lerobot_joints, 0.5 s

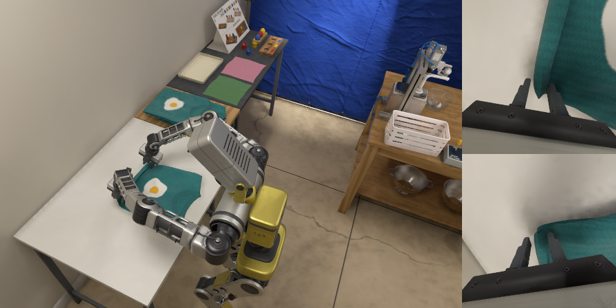R joints 95 30 -116 68 -90 56 -46, 617 -225 30, 31 -2 -95, -95 6 -31, 34. L joints 93 -4 -123 41 -74 57 -49, 633 19 30, 31 -2 -95, -95 6 -31, 34. Torso joints 357. Base. Camera -155 751 1385, 21 -65 -73, -93 -35 4
{"right_j1.pos": 94.6, "right_j2.pos": 30.2, "right_j3.pos": -116.1, "right_j4.pos": 67.5, "right_j5.pos": -89.9, "right_j6.pos": 56.1, "right_j7.pos": -46.2, "right_grip.pos": 31, "left_j1.pos": 92.7, "left_j2.pos": -3.8, "left_j3.pos": -123.1, "left_j4.pos": 41.4, "left_j5.pos": -74.4, "left_j6.pos": 56.7, "left_j7.pos": -48.8, "left_grip.pos": 31, "t1.pos": 357.3, "forward.pos": 0.0, "left.pos": 0.0, "turn_left.pos": 0.0}

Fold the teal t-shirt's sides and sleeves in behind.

{"right_j1.pos": 96.1, "right_j2.pos": 30.7, "right_j3.pos": -115.7, "right_j4.pos": 68.5, "right_j5.pos": -89.5, "right_j6.pos": 57.6, "right_j7.pos": -46.0, "right_grip.pos": 65, "left_j1.pos": 94.5, "left_j2.pos": -3.1, "left_j3.pos": -122.7, "left_j4.pos": 43.2, "left_j5.pos": -74.2, "left_j6.pos": 57.6, "left_j7.pos": -48.2, "left_grip.pos": 65, "t1.pos": 357.3, "forward.pos": 0.0, "left.pos": 0.0, "turn_left.pos": 0.0}
